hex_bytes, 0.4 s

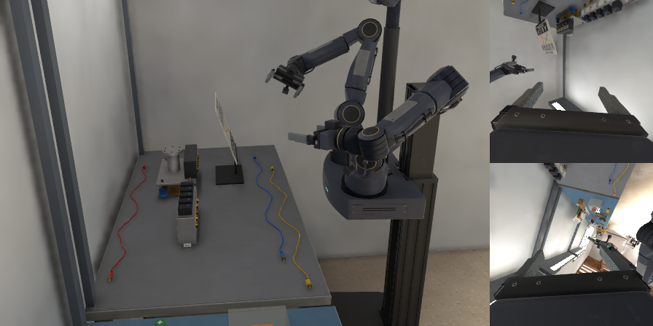R 128 440 1834, -35 17 -92, 86 44 -25, 110. L 165 454 1335, -66 10 74, -75 -5 -66, 110. Base. Camera 1715, -1 38 93, 100 3 0

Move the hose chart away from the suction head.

8697E580B7958817125D1800800800800800800000800800800
